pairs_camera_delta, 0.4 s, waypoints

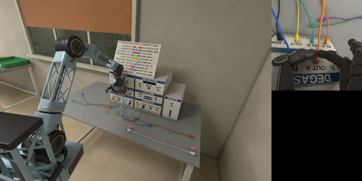R -187 17 1326, -11 76 64, -95 -28 17, 3, tips 0 -15 158, 30 95 176, 0 11 161, -30 94 177. Base. Camera 774, 4 -89 -45

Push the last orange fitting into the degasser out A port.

position x=-3 y=-2 z=+3 rotation rx=+0.3 ry=-0.4 rz=+0.4 grip=-3 thumb thumb_x=+0 thumb_y=+16 thumb_z=-9 index index_x=+0 index_y=-1 index_z=+0 middle middle_x=+0 middle_y=-25 middle_z=-17 ring ring_x=+0 ring_y=+0 ring_z=+0 | base forward=+0 left=+0 turn_left=+0.0
